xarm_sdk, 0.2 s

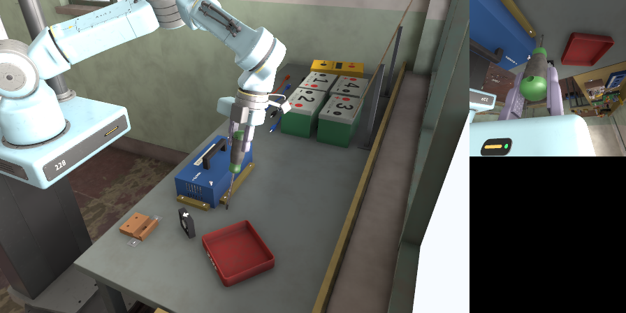R 622 95 163, -8 -25 -96, 96 -29 -1, 29. Camera 916 -495 582, -39 73 -56, 89 45 -4
arm.set_servo_cartesian([621.6, 95.3, 163.0, -179.7, 15.5, 73.0])
arm.set_gripper_position(347)

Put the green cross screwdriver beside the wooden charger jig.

arm.set_servo_cartesian([627.7, 115.8, 152.2, -179.9, 12.5, 72.9])
arm.set_gripper_position(276)
